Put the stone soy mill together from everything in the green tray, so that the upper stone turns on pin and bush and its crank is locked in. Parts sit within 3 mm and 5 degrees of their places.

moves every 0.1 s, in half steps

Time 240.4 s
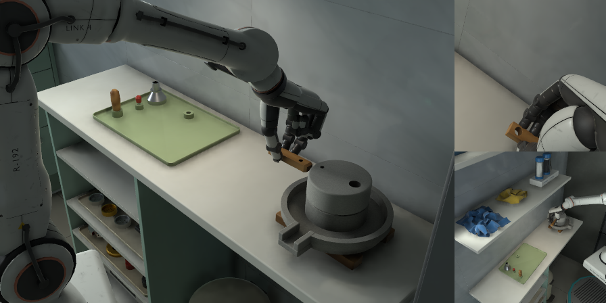C532 R531645490500600500572500570016t522547676i534584678m509584678r486560579l469560572e436545402

R503494492
R507498490
R507498490
R506498492
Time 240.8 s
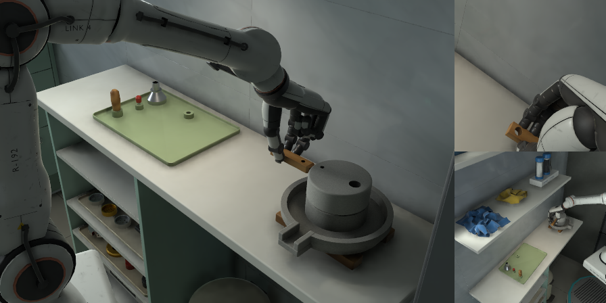C532 R532644488500600500572500570016t522547676i534584678m509584678r486560579l469560572e436545401

R506498492500498497500
R507498490
R510498488500500500500
R500498497500500500500
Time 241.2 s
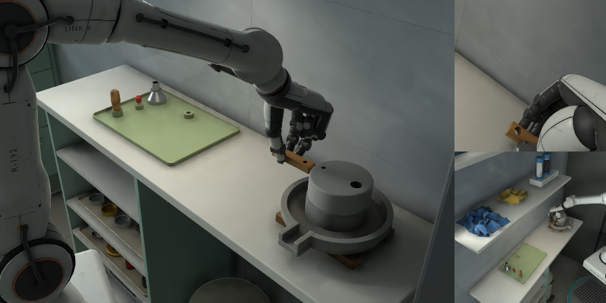C532 R534644487501600500571500570016t523546676i534584678m509584678r486560579l469560572e436545401

Rt500524492i497487495r500501500
hold
hold
hold
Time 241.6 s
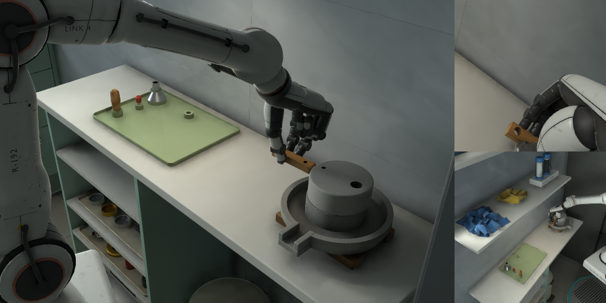C532 R533644487501600500571499570016t522546676i533583678m508584678r486561580l469560573e436545401

hold
hold
hold
hold
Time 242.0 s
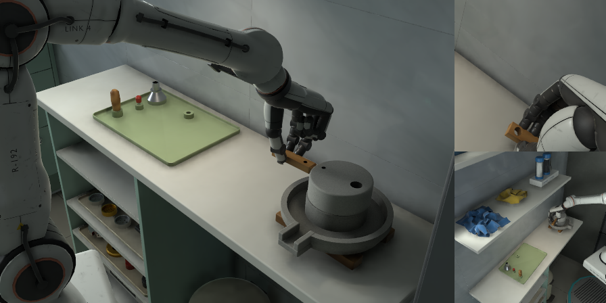C532 R533644487501600500571499570016t522546676i533583678m508584678r486561580l469560573e436545401

R502498496
R504498493
R507498490
R510498488
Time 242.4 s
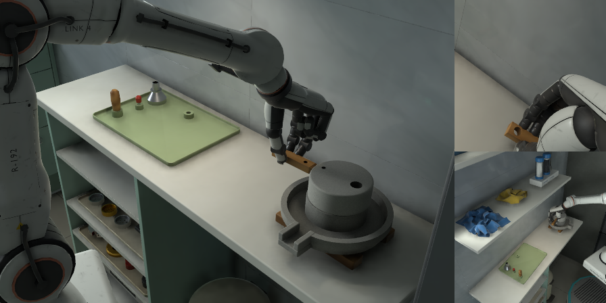C532 R534644487501600500571500570016t523546676i533583678m509584678r486561580l469560573e436545401

R500498497500500500500t499524492i498488496
hold
hold
hold
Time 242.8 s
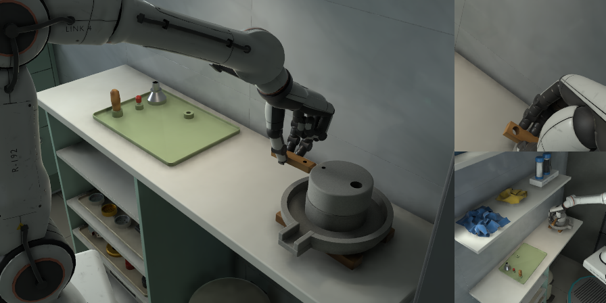C532 R534644487501600500571500570016t521546676i533583678m508584678r486561580l469560573e436545401

hold
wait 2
R494498503
R491500508
R485500514
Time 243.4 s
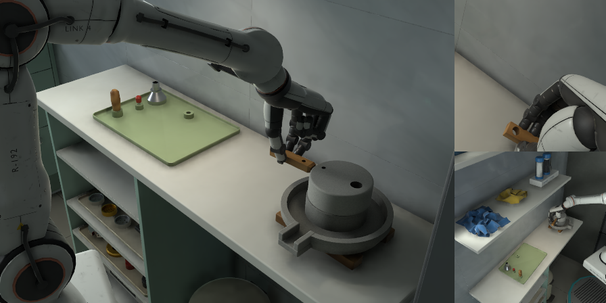C532 R533644488501600500571500570015t521547676i533583678m508584678r486561580l469560573e436545401

R481498515
R483498514
R488498508
R494498503
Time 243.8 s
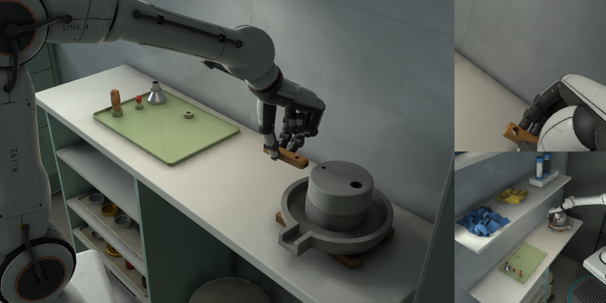C532 R530644491501600500571500570015t521547676i533582677m508584678r486561580l469560573e435545401

R497498500
hold
hold
hold
R502498496501502499500
